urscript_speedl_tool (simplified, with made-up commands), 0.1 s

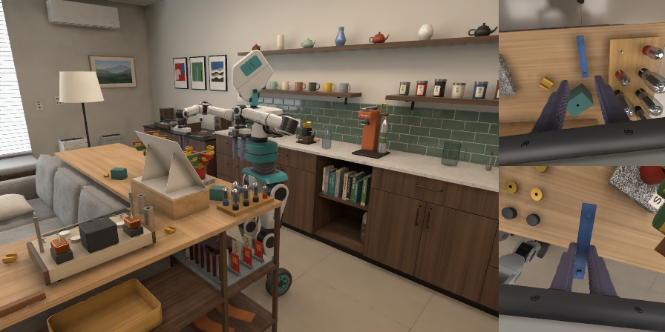R -458 519 2129, 0 100 0, -79 0 62, 19. L -60 450 1687, -5 100 -5, 76 0 -65, 43. Base. Camera 661, 0 28 96, 100 0 0

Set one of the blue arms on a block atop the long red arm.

right: speedl(in_tool([0.000, 0.000, 0.000, 0.00, 0.00, 0.00]), a=5)
right: rq_move(238)
left: speedl(in_tool([0.019, 0.006, 0.250, -0.08, 0.12, -0.02]), a=5)
left: rq_move(169)
set_base([0.000, 0.000, 0.00])
